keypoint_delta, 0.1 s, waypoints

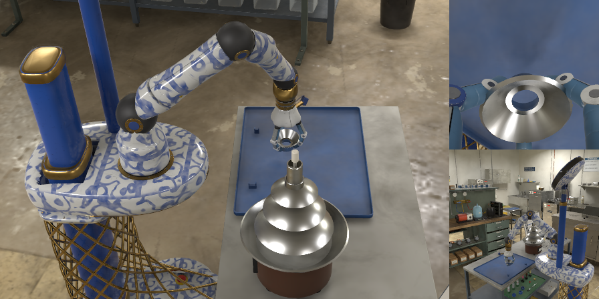R 115 1288 1553, 1 100 0, 27 0 -96, 41, tips 0 -28 146, 25 14 145, -25 14 145. Base. Camera 2123, -4 64 77, 100 6 0

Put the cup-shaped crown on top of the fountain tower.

R502427427502500487493501516t500515494i482490492m518490492 B500500500
